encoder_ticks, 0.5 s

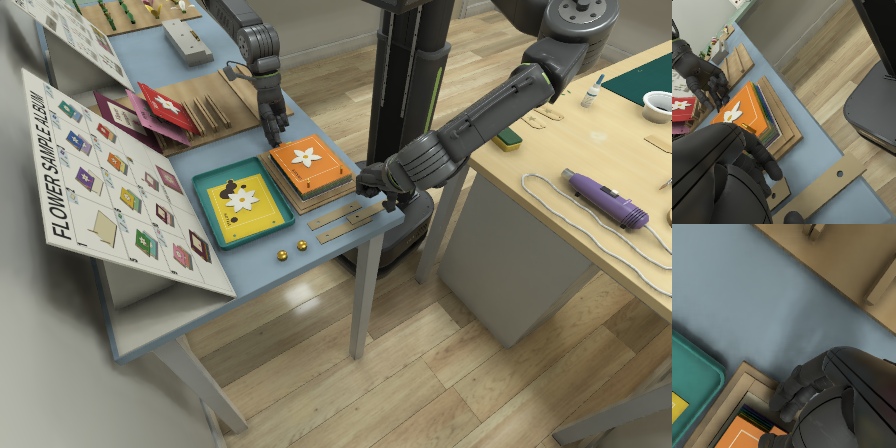R joints 72 21 -98 99 -114 61 13, 464 65 841, 28 77 -57, -20 -54 -82, 18, tips 13 24 104, 20 55 105, 5 54 105, -8 34 55, -18 33 50. L joints 65 70 -90 85 124 -66 -103, 434 352 836, 5 -2 -100, 18 98 -1, 18, tips 14 -18 90, 14 -60 91, 6 -37 63, -8 -33 55, -17 -32 50. Torso joints 726. Base. Camera 845 656 1368, -45 -46 -77, -72 69 1
2865,2285,930,3178,755,2742,2196,18,13,24,104,20,55,105,5,54,105,-8,34,55,-18,33,50,2792,2850,1029,3012,3464,1296,881,18,14,-18,90,14,-60,91,6,-37,63,-8,-33,55,-17,-32,50,726,0,0,2048

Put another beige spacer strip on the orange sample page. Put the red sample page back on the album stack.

2795,2465,1048,3105,1008,2561,1815,18,13,24,105,20,55,105,5,54,105,-8,34,55,-18,33,50,2792,2850,1029,3012,3464,1296,881,18,14,-18,90,14,-59,91,6,-37,62,-8,-33,55,-17,-32,50,726,0,0,2048
